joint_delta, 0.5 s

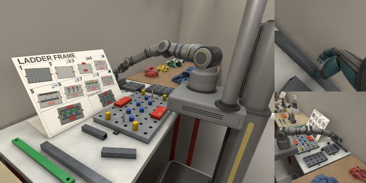R joints 25 81 30 43 -25 14 -10, 734 -110 20, 20 0 -98, 98 0 20, 32, tips 13 17 104, 20 62 105, 5 62 105. Torso joints 592. Base. Camera -11 792 388, 46 -81 -37, -86 -51 3

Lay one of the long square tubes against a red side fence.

R492550512453499497479499t500500500i500499500m500500501 B500500500
